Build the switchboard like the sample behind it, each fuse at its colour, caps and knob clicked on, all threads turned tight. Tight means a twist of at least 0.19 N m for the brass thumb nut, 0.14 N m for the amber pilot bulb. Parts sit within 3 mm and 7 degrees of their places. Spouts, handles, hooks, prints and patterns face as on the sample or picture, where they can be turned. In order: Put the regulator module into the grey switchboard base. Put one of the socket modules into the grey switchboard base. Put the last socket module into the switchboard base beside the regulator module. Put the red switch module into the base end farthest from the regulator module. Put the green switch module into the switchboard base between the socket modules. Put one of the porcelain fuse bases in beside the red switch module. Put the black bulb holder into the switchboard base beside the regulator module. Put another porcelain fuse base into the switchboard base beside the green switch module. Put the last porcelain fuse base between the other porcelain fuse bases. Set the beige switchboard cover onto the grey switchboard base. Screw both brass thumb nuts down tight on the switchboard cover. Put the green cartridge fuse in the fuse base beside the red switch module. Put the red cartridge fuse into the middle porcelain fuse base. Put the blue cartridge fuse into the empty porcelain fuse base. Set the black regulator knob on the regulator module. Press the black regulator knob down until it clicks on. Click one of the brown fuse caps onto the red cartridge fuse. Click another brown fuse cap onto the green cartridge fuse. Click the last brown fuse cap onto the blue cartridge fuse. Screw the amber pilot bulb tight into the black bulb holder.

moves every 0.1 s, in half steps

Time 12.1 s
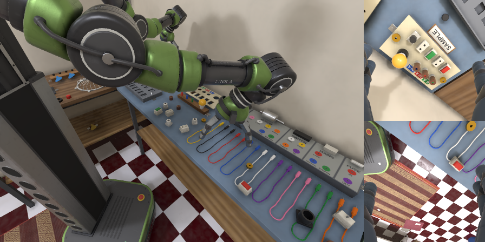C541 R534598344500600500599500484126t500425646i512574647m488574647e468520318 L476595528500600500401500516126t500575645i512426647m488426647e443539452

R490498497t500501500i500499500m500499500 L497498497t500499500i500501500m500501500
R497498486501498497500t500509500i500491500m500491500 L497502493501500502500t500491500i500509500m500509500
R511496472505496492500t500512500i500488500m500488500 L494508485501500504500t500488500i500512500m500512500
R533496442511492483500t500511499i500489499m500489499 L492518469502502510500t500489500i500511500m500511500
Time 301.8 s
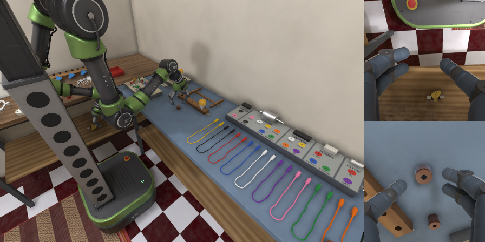C541 R494641458492600498406491466046t500468645i512531647m488531647e428612389 L359698474500600500416500446040t500529645i512472647m488472646e311597442

hold
hold
hold
R497512499t500504500i500496500m500496500
R497524499i500495500m500495500
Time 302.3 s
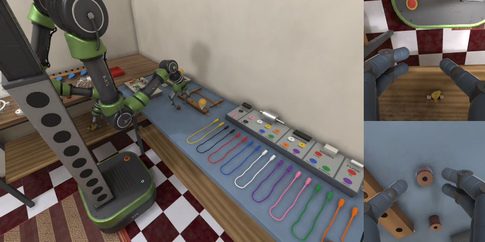C541 R494642458492600497406492466043t500470645i512530647m488530647e428612389 L359698474500600500416500446040t500529645i512472647m488472646e311597442

R496534500t500504500i500495500m500495500
R498534501t500504500i500495500m500495500
R497526499t500504500i500495500m500495500
Rt500504500i500495500m500495500
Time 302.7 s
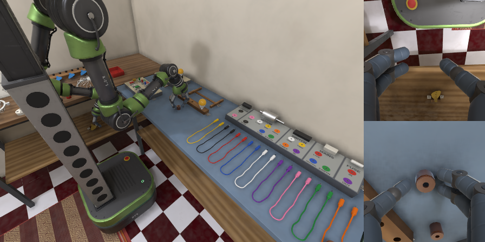C541 R494647458492600497406492466032t500475645i512524647m488524647e427612388 L359698474500600500416500446040t500529645i512472647m488472646e311597442

Rt500504500i500495500m500495500
Rt500504500i500495500m500495500
Rt500504500i500495500m500495500
Rt500504500i500495500m500495500
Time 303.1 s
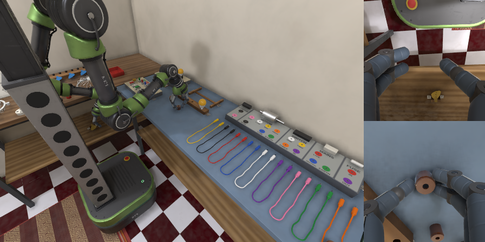C541 R494647458492600497406492466022t500479645i512518647m488518647e427612388 L359698474500600500416500446040t500529645i512472647m488472646e311597442

Rt500504500i500495500m500495500
Rt500499500i500495500m500500499
Rt500507498i500495498m500494498
Rt500521491i500485493m500484493
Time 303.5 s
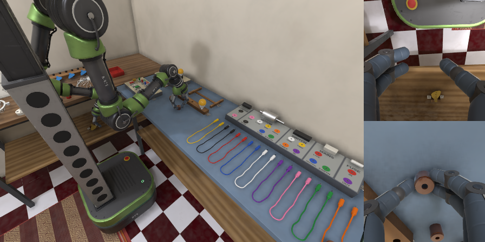C541 R494647458492600497406492466018t500480645i512515647m488516646e427612388 L359698474500600500416500446040t500529645i512472647m488472646e311597442

Rt500526487i500482491m500480492
Rt500524488i500482492
R497498499m500480492
R496486501t500522490i500481492
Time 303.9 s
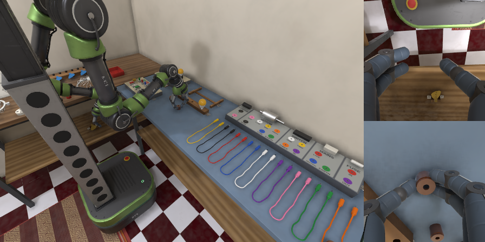C541 R494647458492600497406492466015t500483644i512515646m488516646e427612388 L359698474500600500416500446040t500529645i512472647m488472646e311597442

R490472508
R469460529500498500500
R446456553500496500500
R417456580500494500500
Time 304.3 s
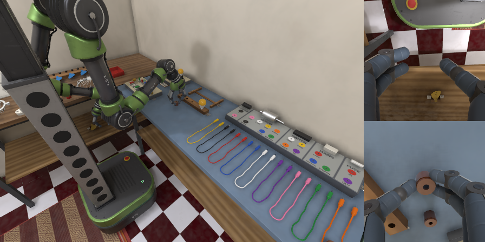C541 R489641463492600497407492465015t500483644i512515646m488516646e428612389 L359698474500600500416500446040t500529645i512472647m488472646e311597442

R399460598500494500500
R386466609500492500500
R384468614500492500500t500524489i500480491m500478491
R382470615500490500500t500527486i500477489m500475488
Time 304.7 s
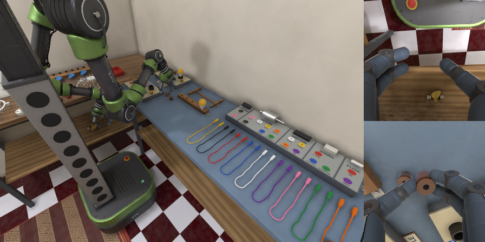C541 R473636480493600496408492462015t500483644i512515646m488516646e430611397 L359698474500600500416500446040t500529645i512472647m488472646e311597442

R382470615501490502500t500530484i500475488m500473487
R380470616501490502500t500531483i500473487m500472486
R380470616501490502500
R381470613501490502500
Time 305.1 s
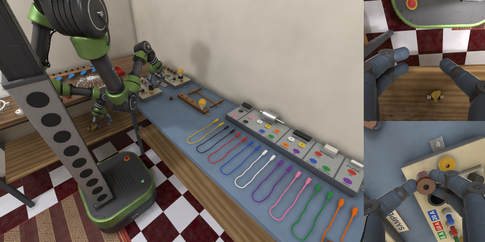C541 R454631498493600496410492457015t500483644i512514646m488516646e429608411 L359698474500600500416500446040t500529645i512472647m488472646e311597442

R381470613503490501500
R383472612502490499500
R386478609502492499500
R401486592500494500500
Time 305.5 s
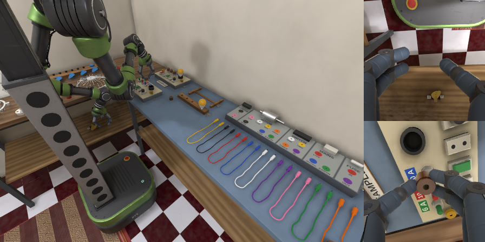C541 R436627516494600496413493452015t500483644i512514646m488516646e424603426 L359698474500600500416500446040t500529645i512472647m488472646e311597442

R423498571501496502500
R452510542
R476516520
R491518505
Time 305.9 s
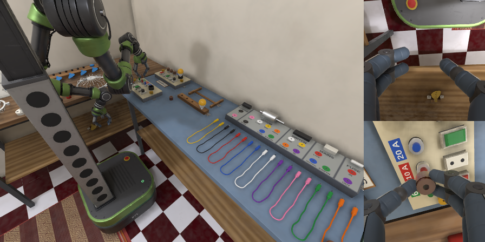C541 R428628524493600496413492451015t500483644i512514646m488516646e421598434 L359698474500600500416500446040t500529645i512472647m488472646e311597442

R498514501
R499512498
hold
hold
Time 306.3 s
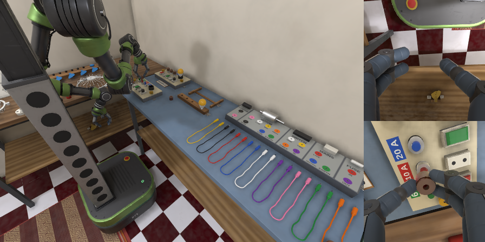C541 R428630524493600496413492451015t500483644i512514646m488516646e421598434 L359698474500600500416500446040t500529645i512472647m488472646e311597442

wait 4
R500500496
hold
hold
hold
R500508496501500502500
R500516494500500504500
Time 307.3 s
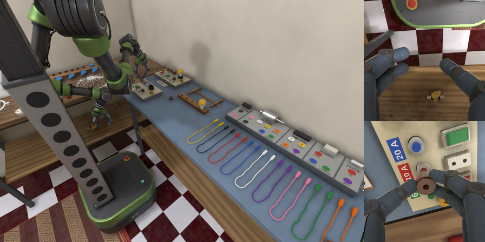C541 R428630524493600496413492451015t500483644i512514646m488516646e421599434 L359698474500600500416500446040t500529645i512472647m488472646e311597442

R500526494
R500530494
R500532496
R500532496
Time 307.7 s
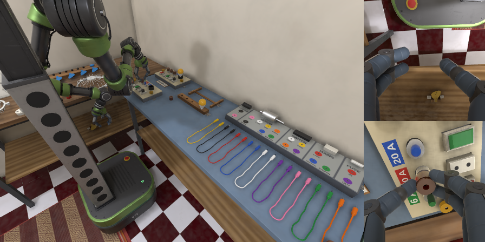C541 R428634523491599496413490451015t500483644i512514646m488516646e421599432 L359698474500600500416500446040t500529645i512472647m488472646e311597442

R499532496
R499532498
R499534496
R499538496t500529484i500473486m500472486
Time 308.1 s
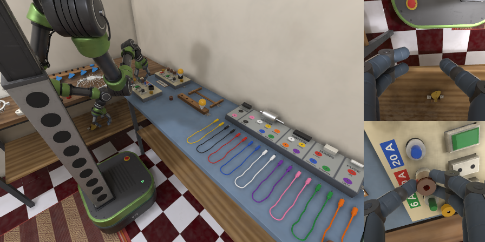C541 R429637523491600497413490451014t500484643i512515646m488515646e422599432 L359698473500600500416500446040t500529645i512472647m488472646e311597442

R500538496t500530483i500474487m500473488
R500534496
R498526494
R498514494
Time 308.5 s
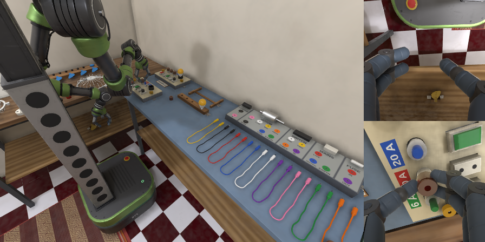C541 R429637524491600497413490451014t500485642i512516645m488516646e422599432 L359698473500600500416500446040t500529645i512472647m488472646e311597442

R498504494
R498496494
R498496494
hold
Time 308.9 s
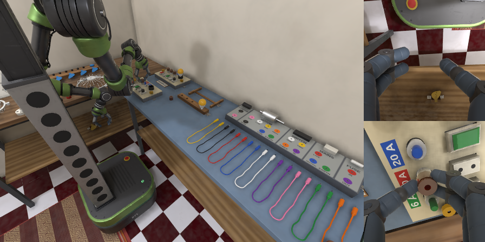C541 R429637524491599496413490451014t500485642i512516646m488516646e422600432 L359698474500600499416500446040t500529645i512472647m488472646e311597442

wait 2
Rt500522489i500478491m500479491
Rt500508497i500492498m500492498
Rt500499500i500501500m500501500
Rt500498500i500502500m500502500
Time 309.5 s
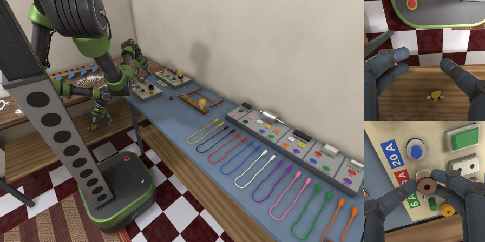C541 R429636523491600496413490451018t500482643i512517646m488517647e422600432 L359698474500600500416500446040t500529645i512472647m488472646e311597442

Rt500498500i500503500m500503500
Rt500497500i500504500m500504500
Rt500487501i500513499m500514499
R499500496t500485502i500511500
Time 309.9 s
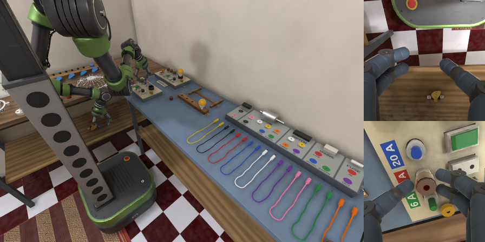C541 R429636523491600496413490451034t500474644i512525646m488526647e422600432 L359698474500600500416500446040t500529645i512472647m488472646e311597442

Rt500491502m500509500
Rm500503500
hold
Ri500501500
hold
Rt500499500
R501498497
R499484498
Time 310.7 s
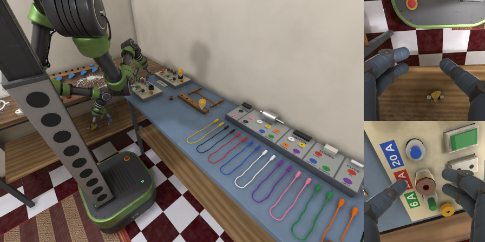C541 R428636523491600496413490451046t500468645i512531646m488531646e421600432 L359698474500600500416500446040t500529645i512472647m488472646e311597442

R502470495
R512462487500504500500
R530464473500508500500
R561476453500516500500
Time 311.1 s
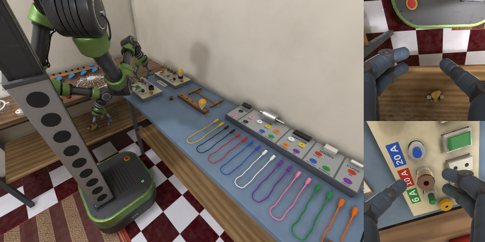C541 R430631522491600496413490452046t500468645i512531646m488531646e422600432 L359698474500600500416500446040t500529645i512472647m488472646e311597442

R587490432501524497500
R608506415499534498500
R618516407499540498500
R624522404499544498500
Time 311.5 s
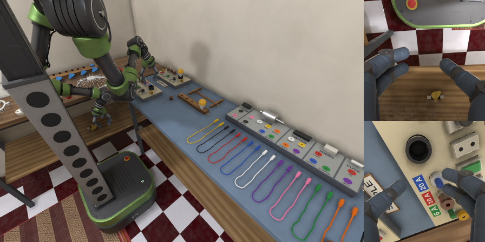C541 R445630511491600498406491466046t500468645i512531646m488531646e427604424 L359698474500600500416500446040t500529645i512472647m488472646e311597442

R624524404499546498500
R624526404499546498500
R624528404499546496500
R621532408499542496500
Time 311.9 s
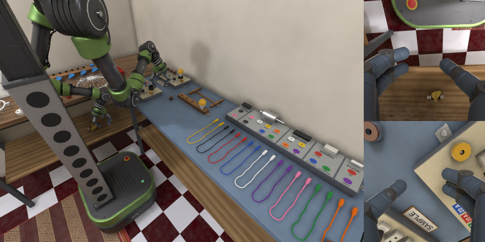C541 R465634497491600500401491490046t500468645i512531646m488531646e432607415 L359698474500600500416500446040t500529645i512472647m488472646e311597442

R610536414499536496500
R585538432499526498500
R558536451499518498500
R532528472
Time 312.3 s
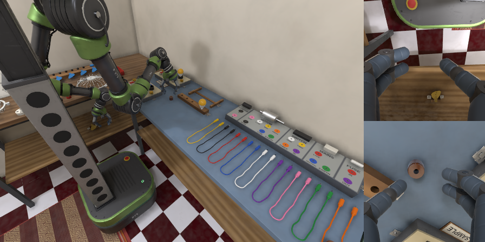C541 R480640485492600501401492507046t500468645i512531646m488531646e434609408 L359698474500600500416500446040t500529645i512472647m488472646e311597442

R514516486
hold
hold
hold
hold
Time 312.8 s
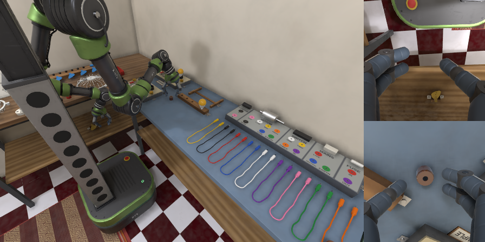C541 R482642484492600500401492509046t500468645i512531646m488531646e434609407 L359698474500600500416500446040t500529645i512472647m488472646e311597442

hold
R497502499
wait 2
R496512500t500505500i500495500m500495500
R496522500501502502500
R496532500t500505500
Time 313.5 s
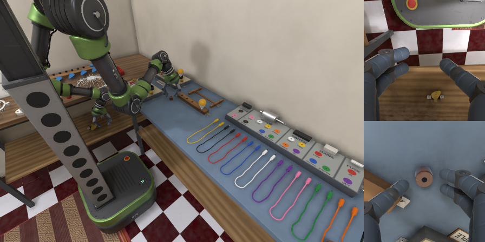C541 R481644484492600501401492510038t500472645i512527646m488527646e434609407 L359698474500600500416500446040t500529645i512472647m488472646e311597442

R497534499t500505500i500496500m500495500
R499526498t500505500i500496500m500495500
Rt500505500i500496500
Rt500505500i500496500m500495500
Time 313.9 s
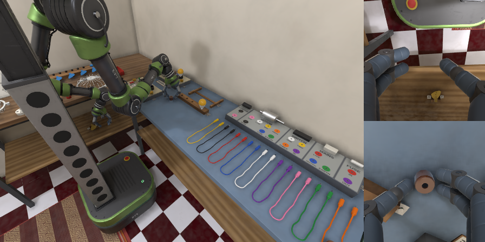C541 R481647484492600501401492510028t500477645i512523646m488523646e434609407 L359698474500600500416500446040t500529645i512472647m488472646e311597442

Rt500504500i500496500m500496500
Rt500504500i500496500m500496500
Rt500504500i500496500m500496500
Rt500505500i500496500m500496500
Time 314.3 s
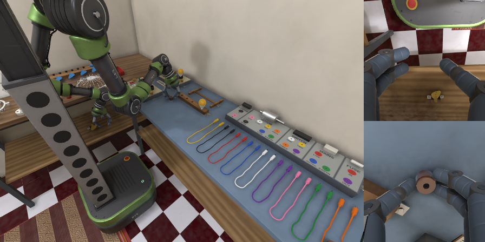C541 R481647484492600501401492510020t500482646i512519647m488518646e434609407 L359698474500600500416500446040t500529645i512472647m488472646e311597442

Rt500499500i500501500m500496500
Rt500501500i500499500m500499500
Rt500514494i500489496m500490496
Rt500527487i500479492m500481492
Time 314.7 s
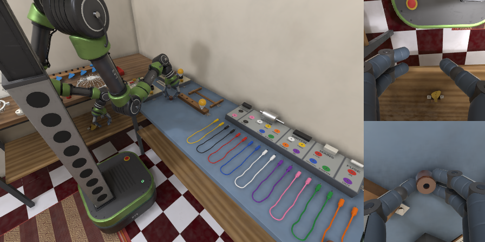C541 R481647484492600501401492510016t500484645i512518646m488516646e434609407 L359698474500600500416500446040t500529645i512472647m488472646e311597442

hold
R497498499i500480492m500480492
R497484499i500479491m500480491
R494466502502498499500t500524488m500479491
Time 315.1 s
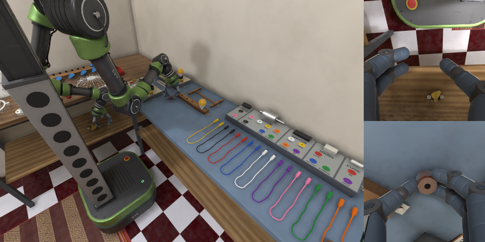C541 R481646484492600501401492510015t500485644i512518646m488516646e434609407 L359698474500600500416500446040t500529645i512472647m488472646e311597442

R476444516502494499500t500525487i500478491
R452434536500488500500m500478490
R423434560500480500500t500526486i500477490
R399442578500474500500m500477490
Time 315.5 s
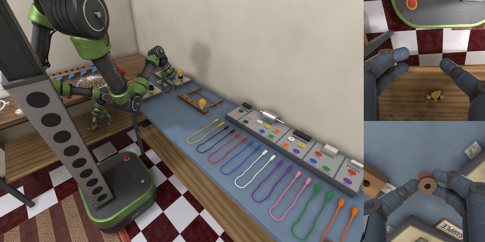C541 R474637490492600501400492503014t500485644i512518646m488516646e434608411 L359698474500600500416500446040t500529645i512472647m488472646e311597442

R385452590500470500500t500527485i500476489m500477489
R376460596500468500500m500476489
R374466596500468500500t500528485i500475489
R373468597500466500500t500528484m500475488
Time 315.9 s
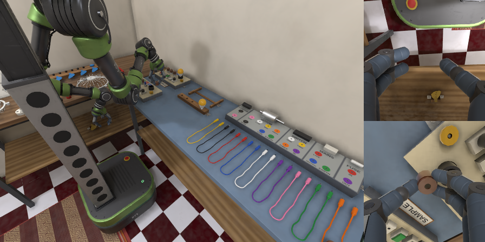C541 R455630505493600499401492486014t500485644i512518646m488516646e430605421 L359698474500600500416500446040t500529645i512472647m488472646e311597442

R373470597501466502500t500530482i500473487m500473486
R373470597501466502500
R374474596501468502500
R377478593501472502500t500530483
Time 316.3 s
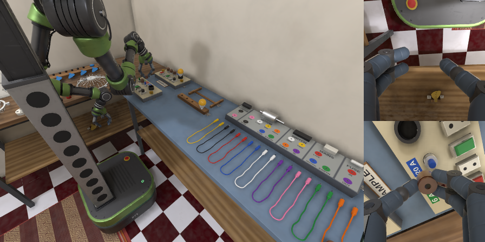C541 R436626521492600497405492469014t500486644i512518646m488516646e424599433 L359698474500600500416500446040t500529645i512472647m488472646e311597442

R392492581503476501500
R411506565503482501500
R442520540502488499500
R469526521
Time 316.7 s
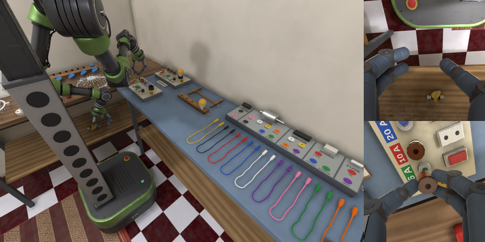C541 R422626531493600497409492460014t500486644i512518646m488516646e418593442 L359698474500600500416500446040t500529645i512472647m488472646e311597442

R490524506
R496518500
R499512498
hold
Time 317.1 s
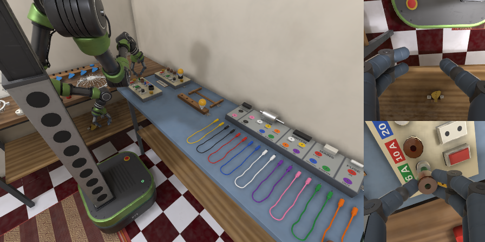C541 R422629532493600497409492459014t500486644i512518646m488516646e418593442 L359698474500600500416500446040t500529645i512472647m488472646e311597442

hold
R500502496
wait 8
R500506496498500505500
R502514495497500510500t500529484i500472487m500472486
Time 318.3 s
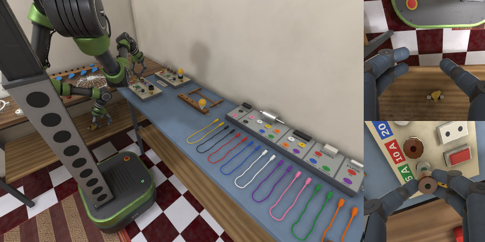C541 R422630532493600497409492459014t500486644i512518646m488516646e418593442 L359698474500600500416500446040t500529645i512472647m488472646e311597442

R503522497497500510500
R503528497
R501532497
R500534496
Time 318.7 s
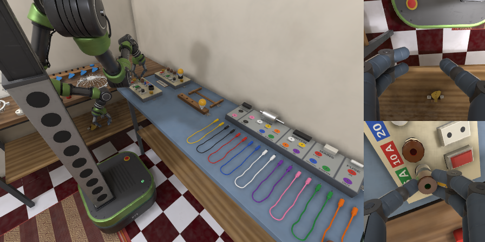C541 R422633532488599495409487459014t500486644i512517646m488516646e419593441 L359698474500600500416500446040t500529645i512472647m488472646e311597442

R499534496
R499534496
R499532496
R500538496
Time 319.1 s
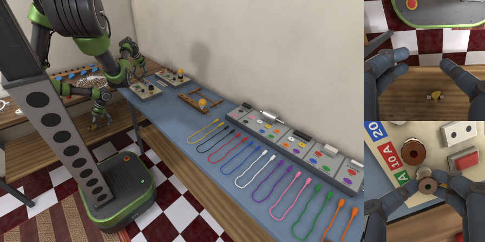C541 R422637532488599496409488459014t500486644i512517646m488516646e419593441 L359698474500600500416500446040t500529645i512472647m488472646e311597442

Rt500531482i500473488m500474488
hold
R499524496
R498514494
